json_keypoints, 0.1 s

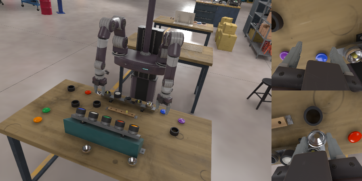R 369 -206 947, 1 0 -100, 0 -100 0, 50. L 357 283 938, 1 0 -100, -43 -90 -1, 74. Base. Camera 1459 394 1752, -82 -24 -53, -34 94 10
{"right": {"points": [367.3, -205.7, 1066.9, 368.6, -170.6, 946.9, 368.6, -241.0, 947.0]}, "left": {"points": [355.5, 282.2, 1057.9, 336.5, 240.1, 937.5, 377.2, 324.9, 938.2]}, "base": [0.0, 0.0, 0.000]}

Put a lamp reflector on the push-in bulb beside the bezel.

{"right": {"points": [331.7, -183.3, 1071.1, 332.0, -152.3, 951.3, 332.0, -212.9, 950.9]}, "left": {"points": [304.0, 286.6, 1037.0, 283.2, 245.3, 916.7, 327.4, 328.3, 917.3]}, "base": [-0.1, 0.0, 0.000]}
